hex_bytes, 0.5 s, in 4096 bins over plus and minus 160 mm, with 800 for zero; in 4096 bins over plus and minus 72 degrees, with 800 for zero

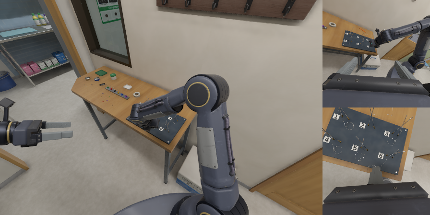R -47 608 460, 22 91 36, 96 -14 -23, 0. L -333 377 276, 79 45 42, 60 -44 -67, 110. Camera 1558, 0 70 71, 100 0 0

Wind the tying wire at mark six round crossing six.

70FD5F87B88D7C381EFFF802808804800800800000
